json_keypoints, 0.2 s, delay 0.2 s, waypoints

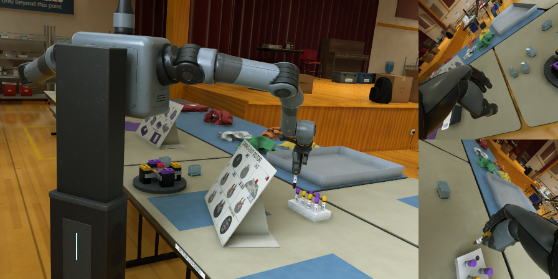R 573 -515 948, 0 0 -100, 99 13 0, 7, tips 16 36 123, 25 60 125, 6 59 125, -13 41 58. L 590 361 1089, 0 0 -100, -89 46 0, 39, tips 17 -19 124, 26 -74 125, 6 -75 124, -13 -40 66. Base. Camera -1066 -733 1425, 91 34 -23, 37 -93 8
{"right": {"points": [573.7, -514.8, 1068.2, 559.8, -516.4, 948.3, 586.6, -512.9, 948.2], "thumb": [16.3, 35.9, 123.5], "index": [24.6, 59.7, 125.0], "middle": [5.6, 59.0, 124.6], "ring": [-13.4, 41.3, 57.8]}, "left": {"points": [590.7, 361.1, 1209.4, 564.2, 374.7, 1089.5, 616.4, 347.4, 1089.4], "thumb": [16.7, -19.2, 123.5], "index": [26.0, -74.5, 124.8], "middle": [5.6, -74.6, 124.4], "ring": [-13.1, -40.1, 66.2]}, "base": [0.0, 0.0, 0.000]}

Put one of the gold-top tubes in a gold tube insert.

{"right": {"points": [589.0, -390.2, 1098.2, 578.7, -391.7, 978.3, 598.5, -388.9, 978.2], "thumb": [18.3, 48.3, 119.5], "index": [23.7, 52.6, 122.8], "middle": [5.6, 53.4, 122.2], "ring": [-13.2, 41.4, 57.5]}, "left": {"points": [590.3, 360.7, 1210.0, 563.4, 374.4, 1090.0, 616.6, 346.6, 1089.9], "thumb": [16.6, -19.4, 123.5], "index": [26.5, -74.1, 124.8], "middle": [5.6, -75.2, 124.4], "ring": [-13.4, -40.9, 65.5]}, "base": [0.0, 0.0, -0.001]}
